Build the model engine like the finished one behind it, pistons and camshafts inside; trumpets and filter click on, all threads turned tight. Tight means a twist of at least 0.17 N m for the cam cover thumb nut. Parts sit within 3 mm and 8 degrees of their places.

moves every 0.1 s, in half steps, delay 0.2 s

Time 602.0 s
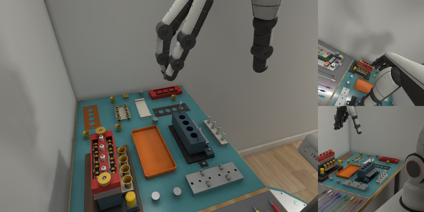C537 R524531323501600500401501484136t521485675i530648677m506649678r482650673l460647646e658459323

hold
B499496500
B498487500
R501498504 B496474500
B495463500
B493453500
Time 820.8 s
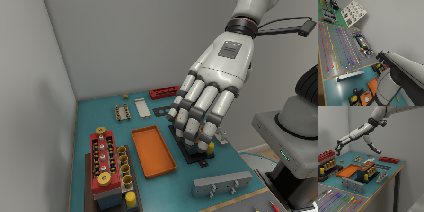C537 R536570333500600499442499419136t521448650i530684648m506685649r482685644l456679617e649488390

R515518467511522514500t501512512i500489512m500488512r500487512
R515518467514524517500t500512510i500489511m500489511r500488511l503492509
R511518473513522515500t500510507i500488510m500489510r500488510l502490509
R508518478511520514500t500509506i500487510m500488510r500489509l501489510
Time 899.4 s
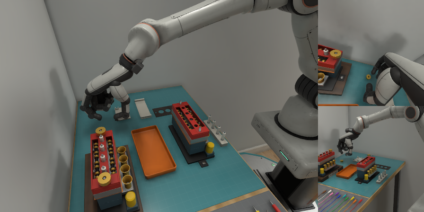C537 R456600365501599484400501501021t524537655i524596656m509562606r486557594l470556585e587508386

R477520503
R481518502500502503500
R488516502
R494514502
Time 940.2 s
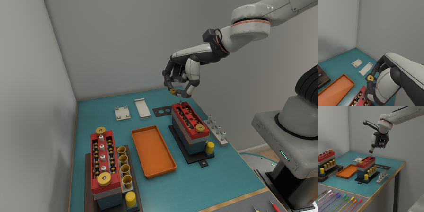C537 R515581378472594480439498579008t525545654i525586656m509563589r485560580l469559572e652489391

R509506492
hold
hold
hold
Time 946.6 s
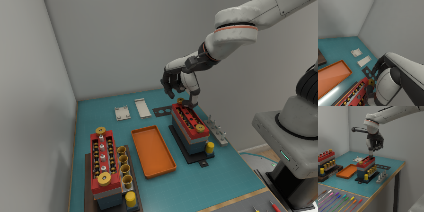C537 R514587376501600501438500579022t523535656i524594657m508561605r486557594l470555585e631489385

R538496487t500501500
R531498522t499499500
R537502529t498498501
R534500526i500495499
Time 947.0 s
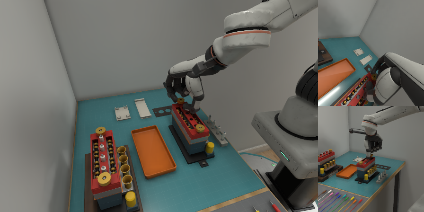C537 R520587372500600501438499579018t525541654i524598657m508561605r486557594l470555585e635488386

R497498541
R467498548
R464500516i500499500
R471498480i499500500
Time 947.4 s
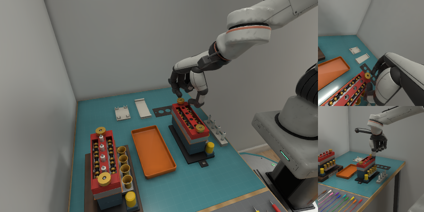C537 R520587381501600500438500579017t524539655i524594656m508561605r486557594l470555585e638488387

R466498474t504502499i500501500
R467500475t506505498
R501500460t506508498
R536500455t503507498i500499500
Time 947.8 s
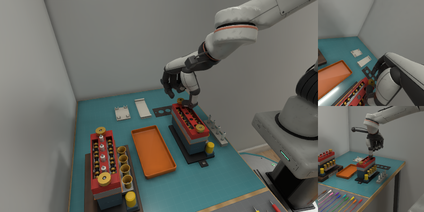C537 R514587376501600501438500579021t524535655i524595656m508561605r486557594l470555585e631489385

R540498488t500501500
R531498522t498499501
R538500528t498498501
R534500526
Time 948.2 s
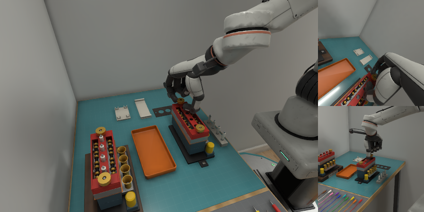C537 R520587373500600501438499579018t525541654i524597657m508561605r486557594l470555585e635488386

R497498541i500495499
R466498546i500497499
R465500514i500499500
R472500482
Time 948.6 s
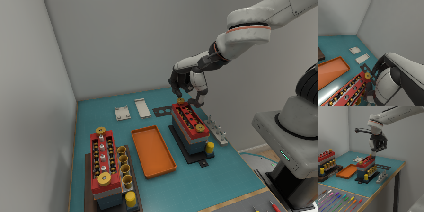C537 R520587380501600500438500579017t524539655i524594657m508561605r486557594l470555585e638488387

R465498477i500501500
R467500475t505505499
R501500460t505508498
R536500455t503507498i500499500
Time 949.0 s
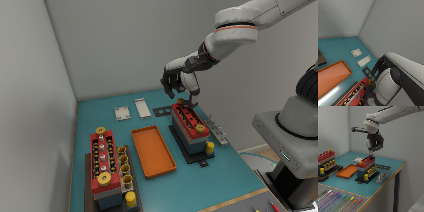C537 R514587376501600501438500579022t523535656i524595657m508561605r486557594l470555585e631489385

R540496485t500501500i500499500
R531498522
R537500529
R534500526t499499500i500496498
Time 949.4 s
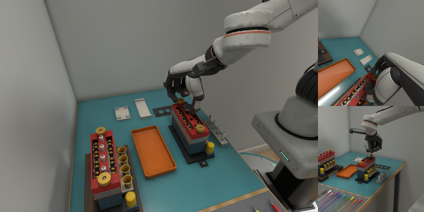C537 R520587372500600501438499579018t525540655i524597658m508561605r486557594l470555585e635488386

R500498541i500495498
R466498546
R463500515i500499500
R472500482
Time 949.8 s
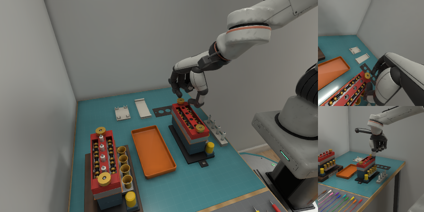C537 R520587380501600500438500579017t524540655i524594656m508561605r486557594l470555585e638488387

R464498475i500500501
R467500475t506505499
R501500460t505509498
R536498455t503507498i500500499
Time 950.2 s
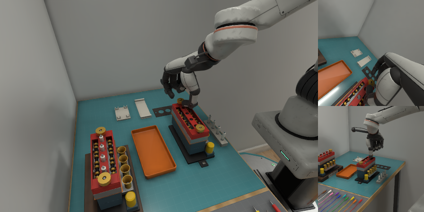C537 R514587376501600501438500579021t524535656i524594657m508561605r486557594l470555585e631489385

R540498485t500501500
R531498522t499498501
R537500529i500497499
R539500522t499499500i500495499
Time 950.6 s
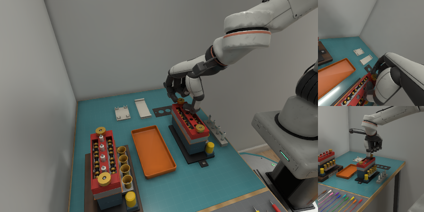C537 R520587372500600501438499579018t525540655i524598657m508561605r486557594l470555585e635488386

R513498523
R489498524
R488500517i500499500
R496500508i500501500
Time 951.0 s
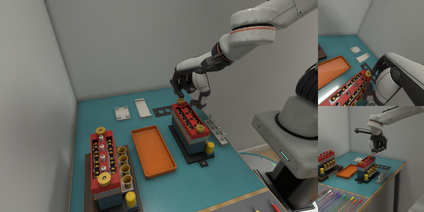C537 R523587377500600500438500579017t525539655i524594656m508561605r486557594l470555585e639488387

hold
hold
R489498514i500499500
R477498526
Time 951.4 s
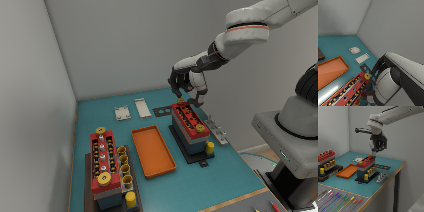C537 R523587378501600500438500579017t525540655i524595656m508561605r486557594l470555585e639488387

R475500505
R477500478
R467500473
R464500478t505505499
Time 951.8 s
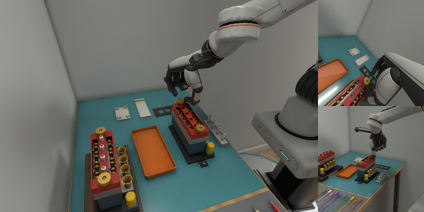C537 R518587379501600500438500579021t520535655i524594657m508561605r486557594l470555585e635488386

R492500465t506508499
R530500452t503508498
R541498477t501502500
R532498517t499499500
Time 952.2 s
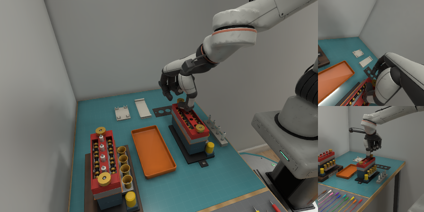C537 R517587371501600501439500579016t526541654i524594657m508561605r486557594l470555585e632489384

R537500529t498498500
R542500525
R506498536i500495498
R469498551
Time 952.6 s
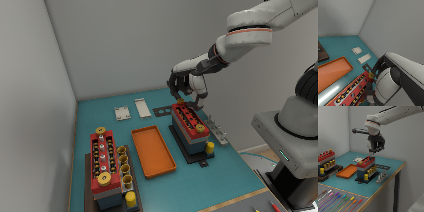C537 R524587375500600500438500579018t524540654i524596657m508561605r486557594l470555585e639488387

R461500524i500499500
R470500486
R467498473t503502500i500500501
R464500478t506504500
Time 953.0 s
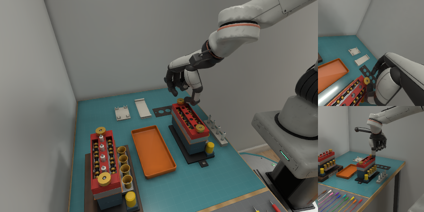C537 R518587379501600500438501579021t519536655i524594656m508561605r486557594l470555585e635488386

R492500465t506507499
R530500452t504508499
R539498478t500502499i500500499
R531500519t499499500
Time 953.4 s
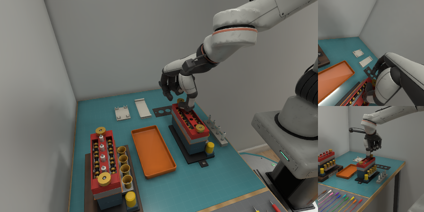C537 R517587371501600501439500579016t526541654i524594657m508561605r486557594l470555585e632489384

R535500531i500498499
R539498525t499499501i500496499
R506498536t499499500i500495498
R469500551i500496499
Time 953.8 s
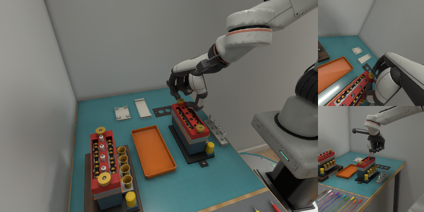C537 R524587375500600500438500579018t525540655i524596657m508561605r486557594l470555585e639488387

R461502524i500499500
R470498486
R468498474i500501500
R463500476t506505500
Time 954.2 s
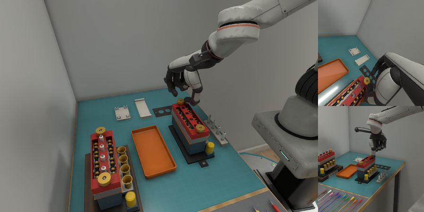C537 R518587379501600500438501579021t520535655i524594656m508561605r486557594l470555585e635488386

R492500465t506508499
R530500452t503508499
R542498479t500502499i500499500
R532498517t499499500
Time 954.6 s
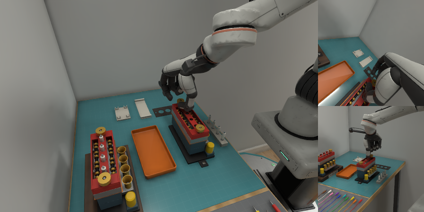C537 R517587371501600501439500579016t526541655i524595656m508561605r486557594l470555585e632489384

R535500531t498498500
R539500525i500496499
R506498536i500495499
R468498549
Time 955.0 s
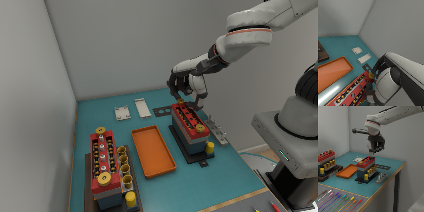C537 R524587375500600500438500579018t524540654i524596657m508561605r486557594l470555585e639488387

R462500523i500499500
R470498486i500501500
R467498475t504502500
R464500478t506504500
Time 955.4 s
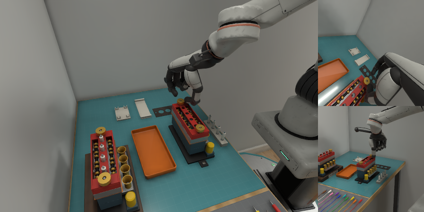C537 R518587379501600500438501579021t519536655i524594657m508561605r486557594l470555585e635488386

R492500465t506507499
R530502452t504508498i500499500
R541498477t500502499
R532498517t498499500
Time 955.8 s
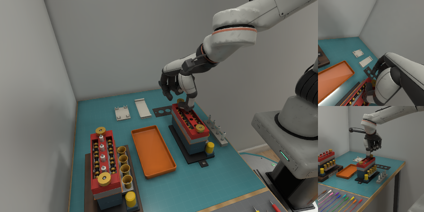C537 R517587371501600501439500579016t526540655i524594657m508561605r486557594l470555585e632489384

R535500531
R540500524i500496498
R506498536i500495498
R469498551
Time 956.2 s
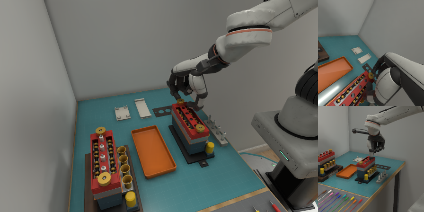C537 R524587375500600500438500579018t524540654i524596657m508561605r486557594l470555585e639488387

R461500524i500499500
R472498484i500500501
R466498474
R463500476t506504499
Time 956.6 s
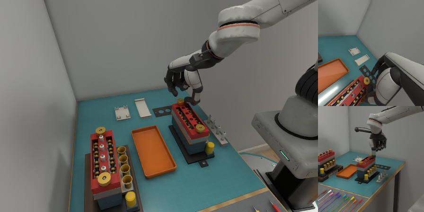C537 R518587379501600500438501579021t520536655i524594657m508561605r486557594l470555585e635488386

R494500464t506507499
R532502453t504508498i500500499
R540498480t500502500
R532498517t499499500
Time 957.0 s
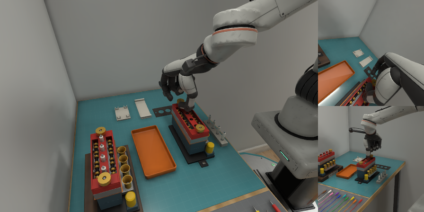C537 R517587371501600501439500579016t526541654i524594657m508561605r486557594l470555585e632489384

R537500532t498498501
R542500523i500495499
R518498522
R490498526i500495499
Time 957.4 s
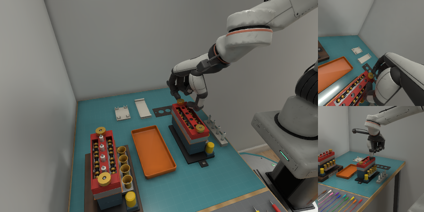C537 R524587375500600500438500579018t524539655i524596657m508561605r486557594l470555585e639488387

R486500521i500499500
R495500509
Ri500501500
hold
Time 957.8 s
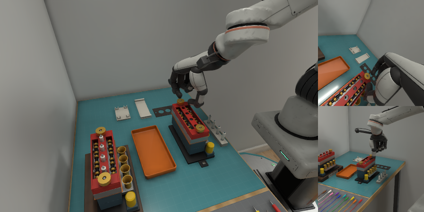C537 R523587378501600500438500579017t524539655i524593657m508561605r486557594l470555585e639488387

R500498500500496500500
R493498495500480500500
R487498490500462500500
R484498490498456501500
R485496491498460501500
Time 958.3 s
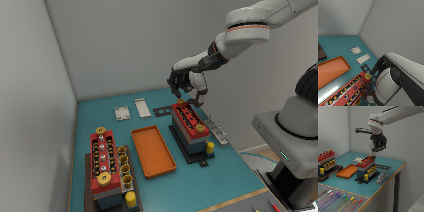C537 R521587377501600501430500572017t524539655i524594657m508561605r486557594l470555585e641488388

R491496495500474503500
hold
hold
hold
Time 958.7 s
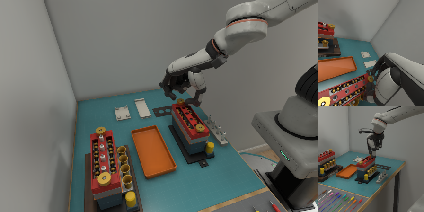C537 R519587375501600501415500553017t524539655i524594657m508561605r486557594l470555585e643488389

Rt500505500i500495500
hold
Ri500495500
Rt500502500i501494500
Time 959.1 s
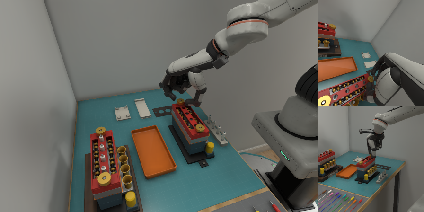C537 R519587376500600500415500553013t524542655i524592657m508561605r486557594l470555585e643488389

Rt500497500
Ri501494499
Rt501504498i501495497r500500499
Rt502517493i503485492m500501497r500500496l500501497
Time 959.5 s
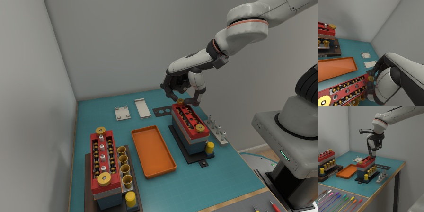C537 R519587376500600500415500553010t524543655i525587657m508561605r486557594l470555585e643488389

Rt503526488i505476486m501500495l501500496
Rt503527487i505475485r500500496l501501496
R503498500500508500500t504528486i506473484m500500495r500500496l501501496
R503500500500524500500t503524489i505476487m500500496r500500496
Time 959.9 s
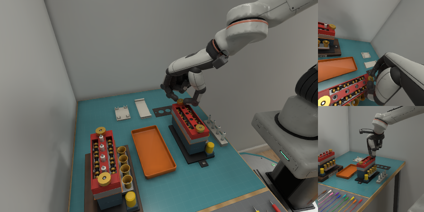C537 R519587376500600500415500553006t525546654i525585656m509562601r486557590l470556581e643488389

R503500500500534500500t503520491i504480489m500500496r500501496l500501497
R503500500499538498500t503519491m500500496r500501496l500501497
R503502500499540498500t504522489i505478487m500500496r499501496l500501497
R503502500500538500500t504525487i505475485m500500496r499501496l500501497
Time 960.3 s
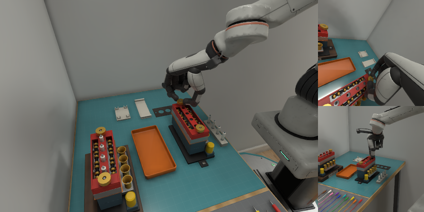C537 R519587375500600500427500568006t524546655i525585657m509561595r487557585l470557577e638488387

R504502499502538499500t505528485i506473483m500501497l500501497
R504502499500538497500m500502497r500502498l500501498
R503502500499538498500
R504502499499538498500m500501499r500502499
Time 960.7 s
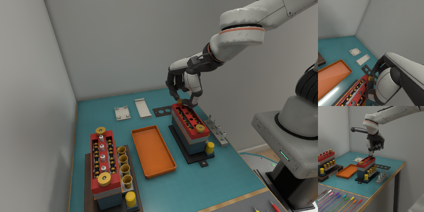C537 R519586375500600500450500586006t523546655i526585657m509562591r486558581l469559573e630489384

R504502499500538500500
R504502499500538500500
R504502499499538498500
R504502499499538498500
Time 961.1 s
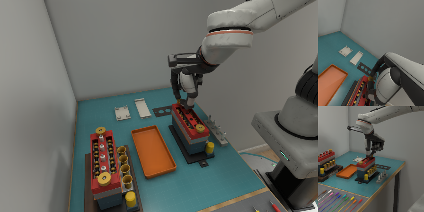C537 R519586375499600500476499597007t522546655i525585657m509564589r486560580l469559572e623491381

R504502499499540498500
R504502499499540498500
R506502498499540498500
R506502498499540498500
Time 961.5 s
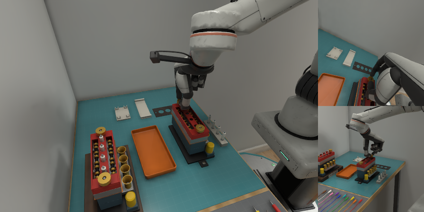C537 R519586375499600500504500600007t520546655i526585657m509564589r486560580l469559572e614493378

R505502496499540498500
R503502497499540498500t510527485r499501499
R503504497499534498500
R503504497499522498500
